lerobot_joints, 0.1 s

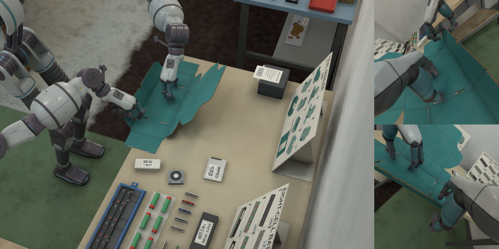R joints 46 53 -58 133 11 -80 69, 530 -159 846, 8 0 -100, 100 0 8, 28, tips 24 25 133, 25 92 135, 9 54 93. L joints 64 39 -58 102 74 -62 -41, 642 42 844, 12 0 -99, -6 100 -1, 56, tips 21 -20 154, 30 -96 155, 6 -97 155. Torso joints 503. Base. Camera 1212 -1196 2352, -23 57 -79, 94 34 -3
{"right_j1.pos": 46.1, "right_j2.pos": 53.2, "right_j3.pos": -58.3, "right_j4.pos": 133.3, "right_j5.pos": 10.5, "right_j6.pos": -79.7, "right_j7.pos": 69.3, "right_grip.pos": 24, "right_thumb_x.pos": 24.0, "right_thumb_y.pos": 24.5, "right_thumb_z.pos": 132.9, "right_index_x.pos": 24.5, "right_index_y.pos": 92.1, "right_index_z.pos": 134.8, "right_middle_x.pos": 8.6, "right_middle_y.pos": 53.9, "right_middle_z.pos": 93.2, "left_j1.pos": 63.6, "left_j2.pos": 38.8, "left_j3.pos": -58.1, "left_j4.pos": 102.2, "left_j5.pos": 74.2, "left_j6.pos": -61.8, "left_j7.pos": -40.7, "left_grip.pos": 47, "left_thumb_x.pos": 21.5, "left_thumb_y.pos": -19.9, "left_thumb_z.pos": 153.5, "left_index_x.pos": 29.8, "left_index_y.pos": -96.1, "left_index_z.pos": 154.7, "left_middle_x.pos": 6.1, "left_middle_y.pos": -96.5, "left_middle_z.pos": 154.6, "t1.pos": 502.5, "forward.pos": 0.0, "left.pos": 0.0, "turn_left.pos": 0.0}

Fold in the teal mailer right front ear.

{"right_j1.pos": 49.0, "right_j2.pos": 52.6, "right_j3.pos": -56.6, "right_j4.pos": 128.9, "right_j5.pos": 17.6, "right_j6.pos": -79.9, "right_j7.pos": 67.1, "right_grip.pos": 24, "right_thumb_x.pos": 24.2, "right_thumb_y.pos": 25.1, "right_thumb_z.pos": 132.3, "right_index_x.pos": 24.4, "right_index_y.pos": 91.5, "right_index_z.pos": 134.8, "right_middle_x.pos": 8.6, "right_middle_y.pos": 53.8, "right_middle_z.pos": 93.2, "left_j1.pos": 62.9, "left_j2.pos": 38.8, "left_j3.pos": -58.2, "left_j4.pos": 101.2, "left_j5.pos": 74.8, "left_j6.pos": -61.0, "left_j7.pos": -42.3, "left_grip.pos": 47, "left_thumb_x.pos": 22.9, "left_thumb_y.pos": -20.2, "left_thumb_z.pos": 153.7, "left_index_x.pos": 30.7, "left_index_y.pos": -97.4, "left_index_z.pos": 155.6, "left_middle_x.pos": 6.1, "left_middle_y.pos": -96.2, "left_middle_z.pos": 154.6, "t1.pos": 501.2, "forward.pos": 0.0, "left.pos": 0.2, "turn_left.pos": 0.0}
